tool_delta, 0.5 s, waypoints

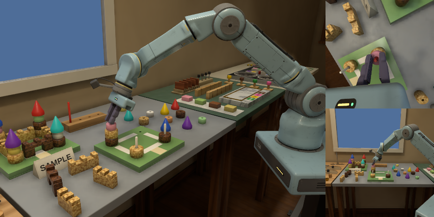R -175 326 838, -41 86 -29, -59 -1 81, 16. Camera 439, 0 33 95, 100 -1 0

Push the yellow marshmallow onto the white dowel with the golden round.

R503518471499500502529
